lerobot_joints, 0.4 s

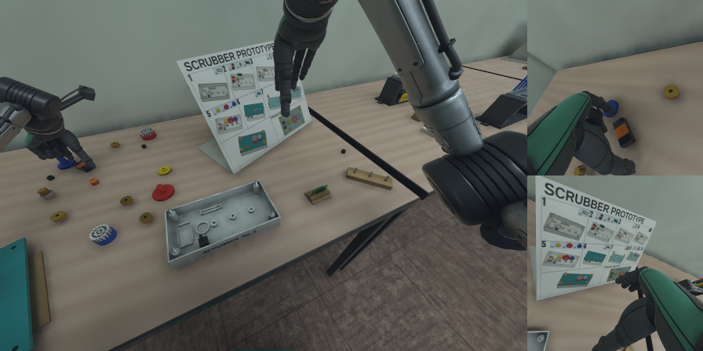R joints 99 16 -45 97 42 -115 51, 595 -38 231, 0 0 -100, 100 0 0, 96, tips 15 -12 123, 21 106 124, 4 106 125, -13 107 122, -28 104 102. L joints 69 55 -28 79 26 -96 67, 629 533 37, -1 0 -100, -37 -93 0, 55, tips 15 1 124, 15 -94 126, 6 -44 74, -10 -40 66, -22 -39 60. Torso joints 91. Base. Head 0 26. Camera 244 0 371, 69 0 -72, 0 -100 0
{"right_j1.pos": 98.8, "right_j2.pos": 15.6, "right_j3.pos": -44.6, "right_j4.pos": 97.3, "right_j5.pos": 42.0, "right_j6.pos": -114.5, "right_j7.pos": 50.9, "right_grip.pos": 100, "right_thumb_x.pos": 14.9, "right_thumb_y.pos": -12.0, "right_thumb_z.pos": 123.1, "right_index_x.pos": 21.1, "right_index_y.pos": 105.6, "right_index_z.pos": 124.2, "right_middle_x.pos": 4.0, "right_middle_y.pos": 106.3, "right_middle_z.pos": 125.3, "right_ring_x.pos": -12.5, "right_ring_y.pos": 106.7, "right_ring_z.pos": 121.6, "right_little_x.pos": -28.1, "right_little_y.pos": 104.4, "right_little_z.pos": 102.2, "left_j1.pos": 68.6, "left_j2.pos": 54.7, "left_j3.pos": -28.3, "left_j4.pos": 78.6, "left_j5.pos": 25.6, "left_j6.pos": -96.0, "left_j7.pos": 66.7, "left_grip.pos": 57, "left_thumb_x.pos": 15.0, "left_thumb_y.pos": 1.0, "left_thumb_z.pos": 124.5, "left_index_x.pos": 15.2, "left_index_y.pos": -94.2, "left_index_z.pos": 125.6, "left_middle_x.pos": 6.2, "left_middle_y.pos": -43.8, "left_middle_z.pos": 74.3, "left_ring_x.pos": -9.9, "left_ring_y.pos": -39.9, "left_ring_z.pos": 66.0, "left_little_x.pos": -21.6, "left_little_y.pos": -39.0, "left_little_z.pos": 59.7, "t1.pos": 91.3, "forward.pos": 0.0, "left.pos": 0.0, "turn_left.pos": 0.0, "pan.pos": 0.0, "tilt.pos": 25.6}

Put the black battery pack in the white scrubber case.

{"right_j1.pos": 98.7, "right_j2.pos": 15.6, "right_j3.pos": -44.6, "right_j4.pos": 97.3, "right_j5.pos": 42.0, "right_j6.pos": -114.5, "right_j7.pos": 50.9, "right_grip.pos": 100, "right_thumb_x.pos": 14.9, "right_thumb_y.pos": -12.0, "right_thumb_z.pos": 123.1, "right_index_x.pos": 21.1, "right_index_y.pos": 105.6, "right_index_z.pos": 124.3, "right_middle_x.pos": 3.9, "right_middle_y.pos": 106.3, "right_middle_z.pos": 125.3, "right_ring_x.pos": -12.6, "right_ring_y.pos": 106.7, "right_ring_z.pos": 121.6, "right_little_x.pos": -28.2, "right_little_y.pos": 104.3, "right_little_z.pos": 102.2, "left_j1.pos": 69.0, "left_j2.pos": 54.3, "left_j3.pos": -28.4, "left_j4.pos": 77.0, "left_j5.pos": 25.1, "left_j6.pos": -95.5, "left_j7.pos": 66.5, "left_grip.pos": 57, "left_thumb_x.pos": 15.3, "left_thumb_y.pos": 1.4, "left_thumb_z.pos": 124.9, "left_index_x.pos": 15.3, "left_index_y.pos": -93.8, "left_index_z.pos": 125.7, "left_middle_x.pos": 6.2, "left_middle_y.pos": -43.7, "left_middle_z.pos": 74.7, "left_ring_x.pos": -10.0, "left_ring_y.pos": -39.9, "left_ring_z.pos": 66.4, "left_little_x.pos": -21.4, "left_little_y.pos": -39.0, "left_little_z.pos": 59.8, "t1.pos": 91.3, "forward.pos": 0.0, "left.pos": 0.0, "turn_left.pos": 0.0, "pan.pos": 0.0, "tilt.pos": 25.7}
